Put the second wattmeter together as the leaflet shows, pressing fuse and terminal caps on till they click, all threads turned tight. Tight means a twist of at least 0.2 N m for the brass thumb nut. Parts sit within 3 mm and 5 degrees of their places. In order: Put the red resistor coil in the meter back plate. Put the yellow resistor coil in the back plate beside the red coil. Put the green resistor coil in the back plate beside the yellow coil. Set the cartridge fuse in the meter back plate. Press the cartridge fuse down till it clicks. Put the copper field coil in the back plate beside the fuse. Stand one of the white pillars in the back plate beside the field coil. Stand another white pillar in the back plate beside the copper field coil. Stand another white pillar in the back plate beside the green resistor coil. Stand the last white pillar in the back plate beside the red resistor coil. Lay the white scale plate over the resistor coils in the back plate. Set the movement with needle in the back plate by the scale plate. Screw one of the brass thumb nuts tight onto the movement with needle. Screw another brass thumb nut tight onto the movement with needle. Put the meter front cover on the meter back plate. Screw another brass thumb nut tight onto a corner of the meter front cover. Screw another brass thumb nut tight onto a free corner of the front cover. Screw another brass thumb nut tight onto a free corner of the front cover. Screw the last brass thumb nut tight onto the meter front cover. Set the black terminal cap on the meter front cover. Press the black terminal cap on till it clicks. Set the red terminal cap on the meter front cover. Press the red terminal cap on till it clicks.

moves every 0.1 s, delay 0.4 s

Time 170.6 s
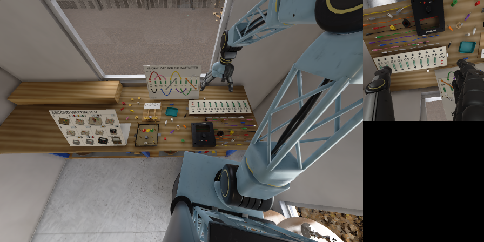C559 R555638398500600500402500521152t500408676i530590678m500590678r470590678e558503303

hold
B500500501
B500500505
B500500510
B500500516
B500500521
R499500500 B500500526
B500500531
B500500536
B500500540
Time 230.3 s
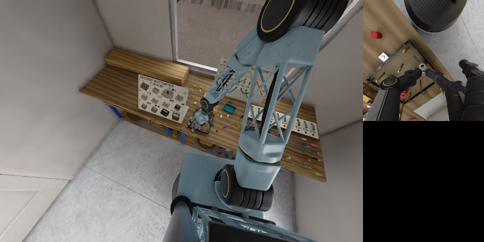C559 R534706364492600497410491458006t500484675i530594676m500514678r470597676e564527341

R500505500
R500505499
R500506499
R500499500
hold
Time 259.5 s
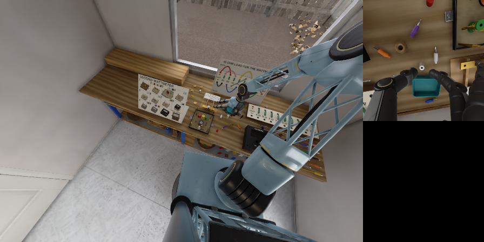C559 R598705391495600503418495557027t500474676i530625657m500524678r470625657e614538329

R500508499
R500516499
R501520500
R500518500
R500511500
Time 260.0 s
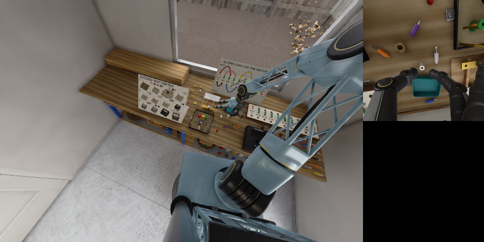C559 R598706391496600503418495557027t500474676i530625657m500524678r470625657e614538330

R500504500
hold
Rt500502500m500498500
Rt500505500m500495500
hold
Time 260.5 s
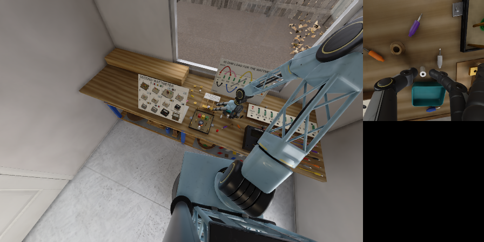C559 R598713391496600503418495557027t500474676i530625657m500524678r470625657e614543335

Rt500505500m500495500
Rt500505500m500495500
Rt500505500m500495500
Rt500505500m500495500
Rt500501499m500498499
Rt500503498i500497503m500494497r500496503
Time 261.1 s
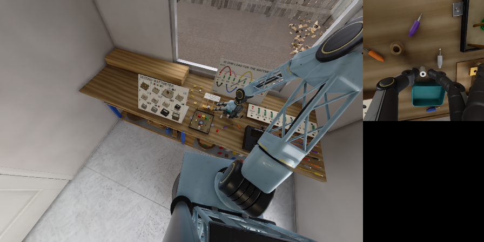C559 R598713391496600503418495557016t500479676i530625657m500519678r470625657e614543335

Rt500504498i500493506m500492496r500493506
Rt500505498i500493506m500492497r500493506
Ri500492506m500493498r500492506
Ri500492506r500492506
Ri500492506r500492506
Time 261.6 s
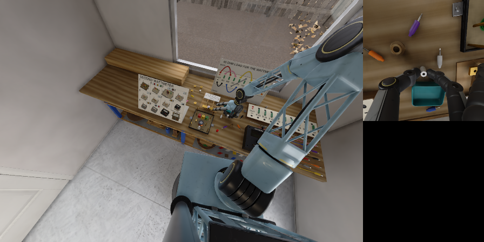C559 R598713391496600503418495557011t500481676i530624658m500516678r470623658e614543335

Ri500492505r500492505
R500498500i500493504r500492505
R499489500i500495503r500492505
R498478499500501500500i500494503r500493504
R491466498500505500500
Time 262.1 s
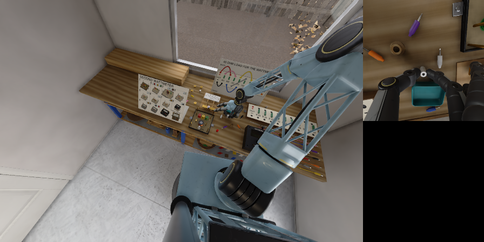C559 R598713391496600503418495557010t500482675i530612667m500515678r470611667e614543335

R482460496500508500500
R469464494500513500500i500497501
R461474492499517500500
R457486492499519501500
R456493492499518501500e464486505
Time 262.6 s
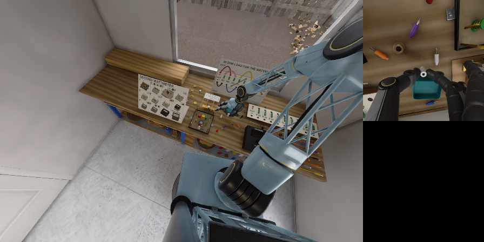C559 R595703391496600504421495561010t500482675i530602673m500515678r470601673e609534328

R456497492500518500500e463489507
R456499491500518500500e460491508
R456500491500519500500
R457500491499519500500
R456499491499518500500
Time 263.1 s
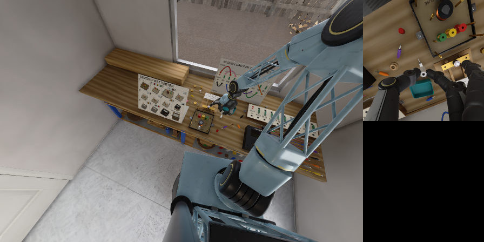C559 R575693387497600504442495582010t500482675i530600673m500515678r470601674e590524328

R456500491500518500500
R456500492500518500500
R457500492500518500500
R459500492500518500500
R463502492500516501500
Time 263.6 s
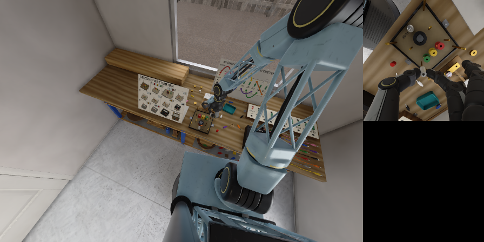C559 R552693382499600505473495596010t500482675i530600673m500515678r470601674e566520331

R473508494500511501500
R484512497500507500500
R492509499
hold
hold
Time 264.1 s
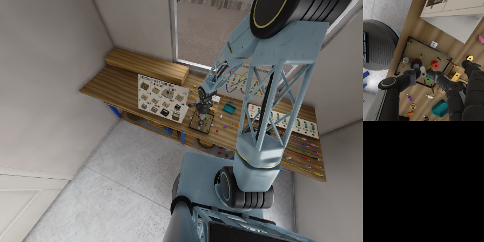C559 R532694379500600505504495600010t500482675i530600673m500515678r470601674e547519332

hold
hold
hold
R501502499501501500500
R501504499502501500500
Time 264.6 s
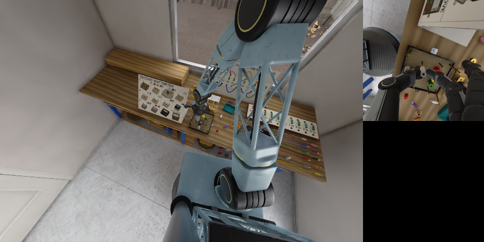C559 R528697378500600505508495600010t500482675i530600673m500515678r470601674e544521334

R501504499503500499500
R501504500
R500505499
R500506500501500500500
R500506500
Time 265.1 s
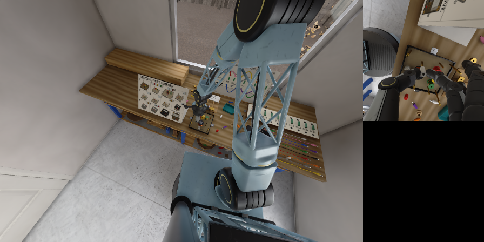C559 R529698378501600508509492599010t500482675i530600673m500515678r470601674e541521334

R500505499
R501505500
R501505500
R500506500
R500506500
